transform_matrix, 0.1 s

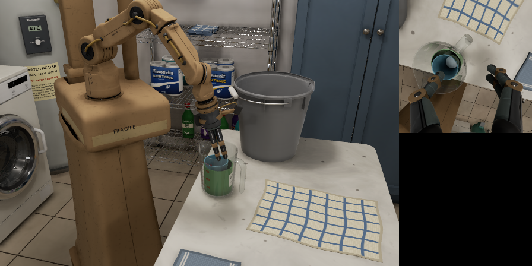R 409 218 182, 12 23 -97, 90 -44 0, 72, tips 0 -44 122, 10 43 124, -10 43 123. Camera 1192 -298 693, -78 45 -44, 50 86 -1
matrix: 0.424 0.898 0.116 0.409 0.868 -0.439 0.233 0.218 0.260 0.002 -0.965 0.182; gripper: 0.072; thumb: 0.000 -0.044 0.122; index: 0.010 0.043 0.124; middle: -0.010 0.043 0.123

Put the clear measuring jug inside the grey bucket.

matrix: 0.422 0.899 0.116 0.411 0.868 -0.438 0.233 0.218 0.260 0.002 -0.966 0.176; gripper: 0.069; thumb: 0.000 -0.041 0.122; index: 0.010 0.041 0.124; middle: -0.010 0.041 0.123
